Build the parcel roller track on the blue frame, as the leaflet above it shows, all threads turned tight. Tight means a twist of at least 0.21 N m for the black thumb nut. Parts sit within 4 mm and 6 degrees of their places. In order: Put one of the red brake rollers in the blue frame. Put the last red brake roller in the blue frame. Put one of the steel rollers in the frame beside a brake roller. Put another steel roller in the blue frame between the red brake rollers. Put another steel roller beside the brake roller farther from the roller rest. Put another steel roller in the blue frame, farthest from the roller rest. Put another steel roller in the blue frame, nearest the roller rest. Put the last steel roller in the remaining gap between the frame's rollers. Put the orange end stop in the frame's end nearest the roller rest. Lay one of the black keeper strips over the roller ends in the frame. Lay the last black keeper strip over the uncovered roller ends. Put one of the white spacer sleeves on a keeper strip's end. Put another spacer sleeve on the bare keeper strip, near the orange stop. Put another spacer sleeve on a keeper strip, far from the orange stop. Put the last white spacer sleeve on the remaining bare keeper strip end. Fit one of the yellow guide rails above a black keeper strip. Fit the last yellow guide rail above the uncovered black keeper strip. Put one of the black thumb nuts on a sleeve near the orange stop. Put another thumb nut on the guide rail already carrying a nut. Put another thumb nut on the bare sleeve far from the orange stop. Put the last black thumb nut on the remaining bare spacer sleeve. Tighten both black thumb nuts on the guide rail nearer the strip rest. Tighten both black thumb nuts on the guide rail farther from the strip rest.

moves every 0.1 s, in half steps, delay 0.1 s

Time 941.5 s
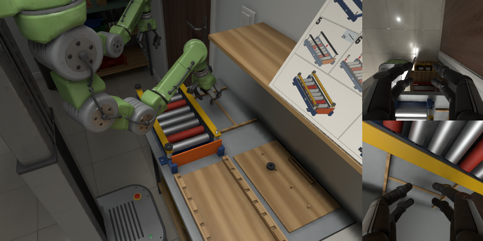C543 R525672465523595520428503569040t519472647i518528647m482528646r482472647e459635399 L453662570500600500593500538040t518528646i518472647m482472647r482527647e419625506

R558518414502522500500
R558518412500522500500
R560516412500522502500
R558516414500522502500
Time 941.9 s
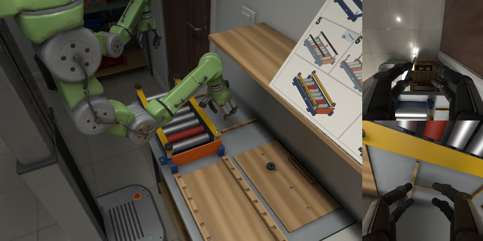C543 R538676447525595517440502580040t519472647i518528647m482528646r482472647e461636393 L453662570500600500593500538040t518528646i518472647m482472647r482527647e419625506

R560514414498520502500
R560516412498520504500
R560514414498522504500
R558514416498522504500
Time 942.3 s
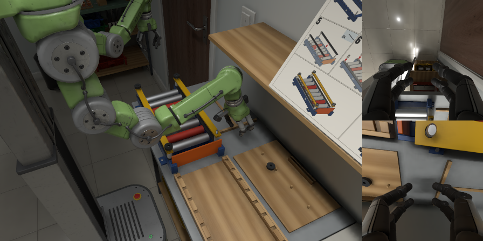C543 R552680428525596513454500589040t519472647i518528647m482528646r482472647e468635389 L453662570500600500593500538040t518528646i518472647m482472647r482527647e419625506

R558514414498522502500
R560514414498522502500
R558514414498522504500
R557512418498520504500
